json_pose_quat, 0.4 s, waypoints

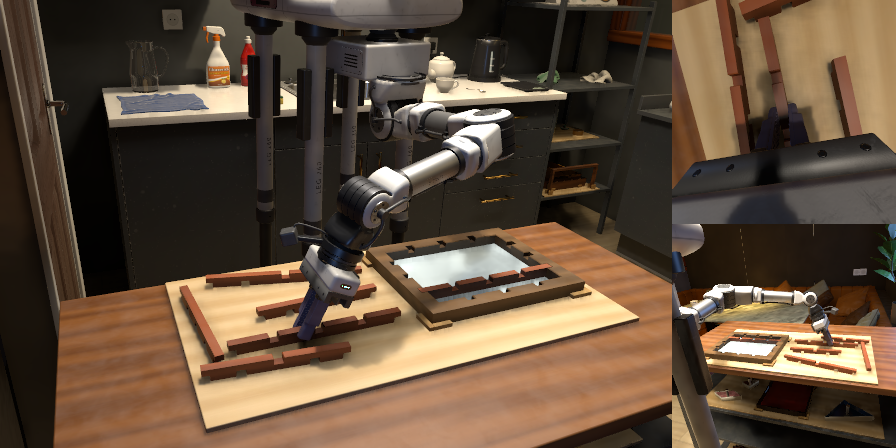R 642 -514 30, -9 -41 -91, -98 22 0, 14. Base. Camera 1288 -921 544, -74 53 -40, 57 82 3
{"arm": {"position": [0.642, -0.514, 0.030], "rotation": [0.169, 0.609, -0.763, 0.135], "gripper": 0.014}, "base": [0.000, 0.000, 0.000]}

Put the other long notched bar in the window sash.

{"arm": {"position": [0.642, -0.513, 0.049], "rotation": [0.169, 0.609, -0.763, 0.136], "gripper": 0.000}}
